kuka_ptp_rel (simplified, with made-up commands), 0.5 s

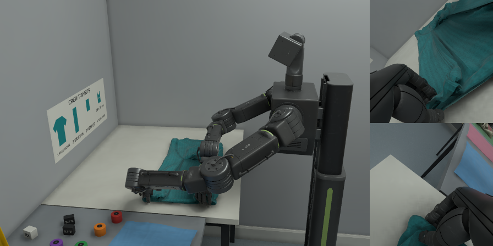R joints 67 -13 -91 80 64 -63 6, 340 248 14, -1 -17 -99, 4 99 -17, 5, tips 13 27 105, 18 44 106, 3 45 106, -11 45 103, -24 46 92. L joints 59 45 -63 56 119 -72 -86, 574 274 16, 3 -19 -98, -15 97 -19, 9, tips 12 -26 105, 18 -48 106, 3 -48 106, -10 -43 103, -23 -47 92. Torso joints 654. Base. Camera 105 1427 775, 25 -91 -34, -97 -25 -3

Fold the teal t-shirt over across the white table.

R: PTP_REL {A1 0.22, A2 0.05, A3 -0.13, A4 0.22, A5 0.15, A6 -0.85, A7 0.20}
R: GRIP(0.0)
R: SET_thumb({thumb_x 1.5, thumb_y 16.3, thumb_z -6.1})
R: SET_index({index_x -1.5, index_y -7.2, index_z -3.7})
R: SET_middle({middle_x 0.6, middle_y -5.5, middle_z -3.3})
R: SET_ring({ring_x -0.1, ring_y -5.0, ring_z -0.7})
R: SET_little({little_x 0.7, little_y -4.5, little_z 0.1})
L: PTP_REL {A1 -0.49, A2 -0.42, A3 0.68, A4 -0.66, A5 0.98, A6 -0.12, A7 -0.79}
L: GRIP(0.0)
L: SET_thumb({thumb_x 0.7, thumb_y -3.5, thumb_z -0.3})
L: SET_index({index_x 0.4, index_y 3.8, index_z -0.6})
L: SET_middle({middle_x -0.2, middle_y 4.1, middle_z -0.1})
L: SET_ring({ring_x -0.1, ring_y 3.8, ring_z 0.1})
L: SET_little({little_x -0.2, little_y 4.5, little_z 0.1})
